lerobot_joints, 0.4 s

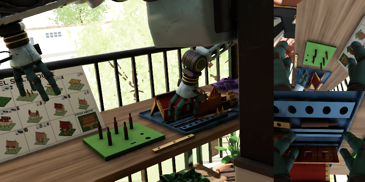R joints 38 68 -90 128 20 -65 -1, 337 -242 59, 34 -6 -94, 16 99 0, 85, tips 19 -51 131, 19 51 131, -19 51 131, -19 -51 131. L joints 47 71 -47 115 88 -88 -137, 424 277 258, 2 -21 -98, 100 7 0, 112, tips 19 66 131, 19 -66 131, -19 -66 131, -19 66 131. Torso joints 799. Base. Camera -298 556 398, 73 -65 -23, -68 -73 -11
{"right_j1.pos": 38.4, "right_j2.pos": 67.5, "right_j3.pos": -90.1, "right_j4.pos": 127.8, "right_j5.pos": 20.2, "right_j6.pos": -65.3, "right_j7.pos": -1.2, "right_grip.pos": 76, "right_thumb_x.pos": 18.6, "right_thumb_y.pos": -50.6, "right_thumb_z.pos": 131.2, "right_index_x.pos": 18.6, "right_index_y.pos": 50.9, "right_index_z.pos": 131.3, "right_middle_x.pos": -18.6, "right_middle_y.pos": 50.6, "right_middle_z.pos": 131.2, "right_ring_x.pos": -18.6, "right_ring_y.pos": -51.0, "right_ring_z.pos": 131.3, "left_j1.pos": 46.7, "left_j2.pos": 71.1, "left_j3.pos": -47.3, "left_j4.pos": 114.9, "left_j5.pos": 87.7, "left_j6.pos": -87.8, "left_j7.pos": -137.3, "left_grip.pos": 100, "left_thumb_x.pos": 18.6, "left_thumb_y.pos": 65.9, "left_thumb_z.pos": 130.8, "left_index_x.pos": 18.6, "left_index_y.pos": -65.9, "left_index_z.pos": 131.0, "left_middle_x.pos": -18.6, "left_middle_y.pos": -65.9, "left_middle_z.pos": 131.0, "left_ring_x.pos": -18.6, "left_ring_y.pos": 65.8, "left_ring_z.pos": 131.0, "t1.pos": 798.5, "forward.pos": 0.0, "left.pos": 0.0, "turn_left.pos": 0.0}

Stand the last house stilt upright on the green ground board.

{"right_j1.pos": 37.8, "right_j2.pos": 67.1, "right_j3.pos": -90.3, "right_j4.pos": 126.9, "right_j5.pos": 19.5, "right_j6.pos": -64.5, "right_j7.pos": -0.9, "right_grip.pos": 77, "right_thumb_x.pos": 18.6, "right_thumb_y.pos": -50.8, "right_thumb_z.pos": 131.2, "right_index_x.pos": 18.6, "right_index_y.pos": 51.3, "right_index_z.pos": 131.3, "right_middle_x.pos": -18.6, "right_middle_y.pos": 50.9, "right_middle_z.pos": 131.1, "right_ring_x.pos": -18.6, "right_ring_y.pos": -50.7, "right_ring_z.pos": 131.1, "left_j1.pos": 46.7, "left_j2.pos": 71.1, "left_j3.pos": -47.3, "left_j4.pos": 114.9, "left_j5.pos": 87.7, "left_j6.pos": -87.8, "left_j7.pos": -137.3, "left_grip.pos": 99, "left_thumb_x.pos": 18.6, "left_thumb_y.pos": 65.9, "left_thumb_z.pos": 130.8, "left_index_x.pos": 18.6, "left_index_y.pos": -66.2, "left_index_z.pos": 131.1, "left_middle_x.pos": -18.6, "left_middle_y.pos": -66.2, "left_middle_z.pos": 131.1, "left_ring_x.pos": -18.6, "left_ring_y.pos": 66.4, "left_ring_z.pos": 130.9, "t1.pos": 798.5, "forward.pos": -0.1, "left.pos": 0.1, "turn_left.pos": 0.0}
